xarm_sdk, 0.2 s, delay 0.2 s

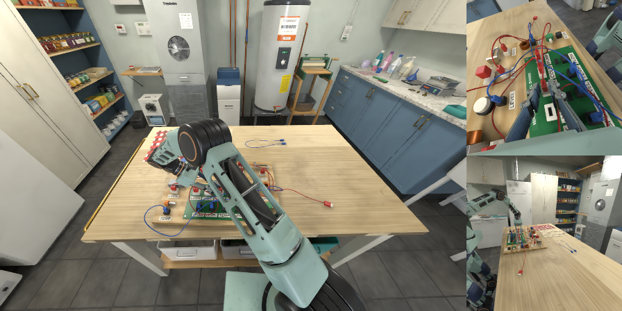R 426 245 69, 1 -75 -66, -100 -2 1, 23. Base. Camera 3 140 673, 73 5 -68, 6 -100 0
arm.set_servo_cartesian([425.6, 245.0, 69.5, 179.2, -48.7, -88.1])
arm.set_gripper_position(141)
base.move(0.0, 0.0, 0.0)

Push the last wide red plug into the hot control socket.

arm.set_servo_cartesian([426.1, 269.7, 109.5, 180.7, -48.6, -89.8])
arm.set_gripper_position(145)
base.move(0.0, -0.1, 0.0)
